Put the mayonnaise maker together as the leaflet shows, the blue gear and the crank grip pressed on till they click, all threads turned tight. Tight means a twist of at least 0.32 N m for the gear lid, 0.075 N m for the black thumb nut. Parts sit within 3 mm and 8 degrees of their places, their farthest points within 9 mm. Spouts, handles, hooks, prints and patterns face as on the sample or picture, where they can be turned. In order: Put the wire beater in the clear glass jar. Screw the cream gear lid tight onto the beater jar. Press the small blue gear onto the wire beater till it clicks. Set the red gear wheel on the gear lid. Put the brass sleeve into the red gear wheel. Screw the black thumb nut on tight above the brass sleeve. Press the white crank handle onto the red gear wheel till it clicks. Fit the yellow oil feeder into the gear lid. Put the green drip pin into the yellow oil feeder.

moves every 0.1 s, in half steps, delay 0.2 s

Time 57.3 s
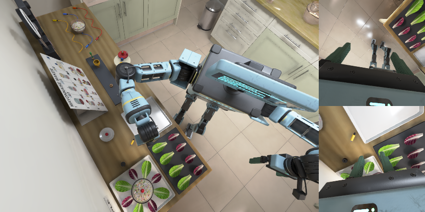C567 R501709285500600501592499538042e471660355 L627662251500600500408500540110e698637263

R426548433499464502500
R428554433499464502500
R433556437497464501500
R440554446498466499500
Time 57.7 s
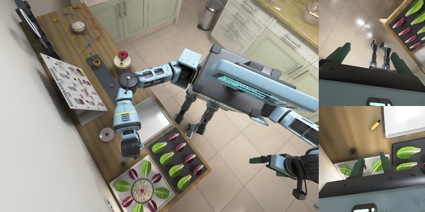C567 R483720269500600502576499565042e475664345 L627662251500600499408500540110e698637263

R458544462499476502500
R478534478499484502500
R491518490
hold
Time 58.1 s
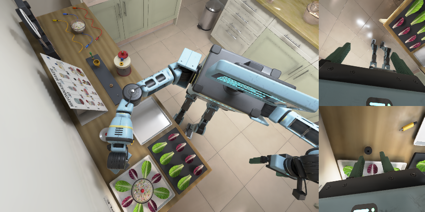C567 R471730258501600502560498580042e481671333 L627662251500600500408500540110e698637263

hold
hold
R501510498500498500500
R501522496497498501500
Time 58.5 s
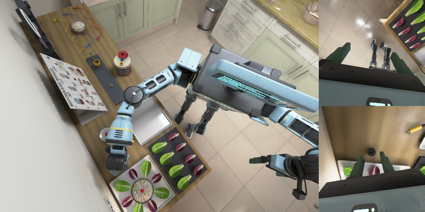C567 R469733257500600501556499583042e482672332 L627662251500600500408500540110e698637263

R501530496
R498532499500500500500
R500530500
R500526500
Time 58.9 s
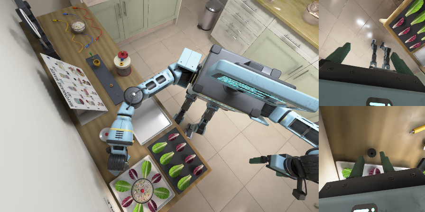C567 R469737256499600500555500583042e482674332 L627662251500600500408500540110e698637263

R500520500
R500514500
hold
hold
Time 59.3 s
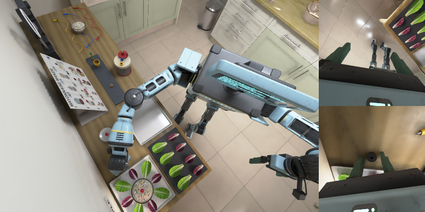C567 R469743256500600501555500583042e482677331 L627662251500600500408500540110e698637263

R500500500500500500460
R500500500500500500460
R500500500500500500466
hold
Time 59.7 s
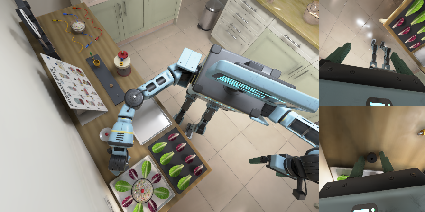C567 R469744256499600501555500583041e482677331 L627662251500600500408500540110e698637263

hold
hold
R499484502500496500500
R501468509500490500500
R504448531500478500500
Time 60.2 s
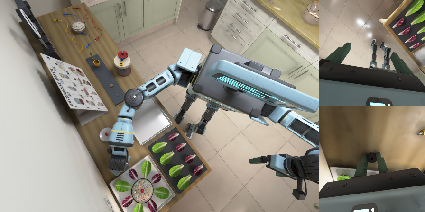C567 R469744256499600501555500584025e482677331 L627662251500600500408500540110e698637263

R507434553500468500500
R508430570501464498500e460458575
R509434579501462498500
R511440586501462498500
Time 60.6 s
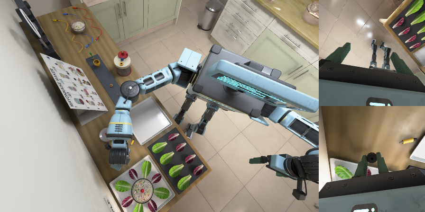C567 R470731264499600500538500592025e477672339 L627662251500600500408500540110e698637263

R512448589503462499500
R512454590503462499500
R511464586503464499500
R507484566501472498500
